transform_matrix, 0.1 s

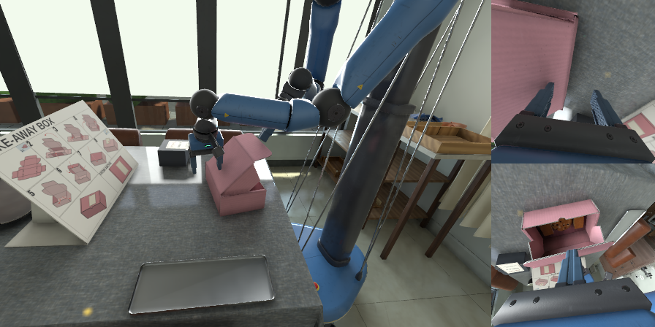R 350 -8 208, 57 20 -80, -15 98 14, 0. L 543 7 121, -4 -24 -97, 100 4 -5, 70. Base. Camera 626 643 489, -28 -83 -48, -96 28 7
right matrix: -0.807 -0.152 0.570 0.350 -0.042 0.979 0.200 -0.008 -0.588 0.138 -0.797 0.208; gripper: 0.000
left matrix: -0.054 0.998 -0.038 0.543 0.969 0.043 -0.245 0.007 -0.243 -0.050 -0.969 0.121; gripper: 0.070
base: 0.000 0.000 0.000

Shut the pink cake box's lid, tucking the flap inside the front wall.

right matrix: -0.807 -0.161 0.568 0.357 -0.050 0.977 0.206 -0.008 -0.588 0.138 -0.797 0.195
left matrix: -0.063 0.997 -0.036 0.543 0.968 0.052 -0.245 0.007 -0.243 -0.050 -0.969 0.117; gripper: 0.071
